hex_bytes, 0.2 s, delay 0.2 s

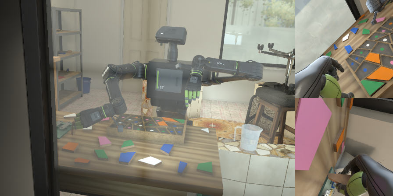R -309 499 1207, -80 45 39, -44 0 -90, 12, tips 15 28 124, 15 64 125, 7 45 63, -10 43 56, -22 41 51. L 229 406 1353, 0 100 -1, 33 1 94, 39, tips 15 -10 124, 14 -84 125, 6 -44 74, -10 -40 66, -22 -39 59. Base. Camera 559, 1 28 96, 100 -5 0

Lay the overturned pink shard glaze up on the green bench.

85B7FF7B17FD86380CFFF7FB7F4800800800800800800800800800800800800800800800800800800800976800800800800800800800800800800800800800800800800800800
